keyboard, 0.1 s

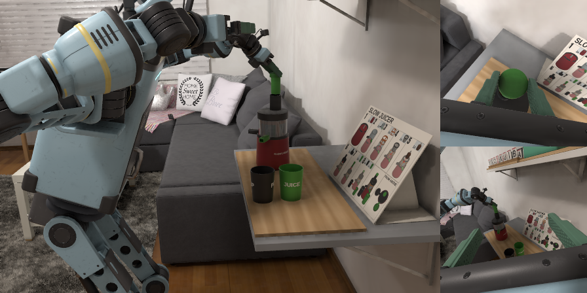R 10 40 950, 51 7 86, 86 -8 -51, 110. L 204 232 1674, 64 72 27, 39 0 -92, 46. Base. Camera 1356, -1 30 95, 100 4 0

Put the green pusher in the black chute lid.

L> f5 x10
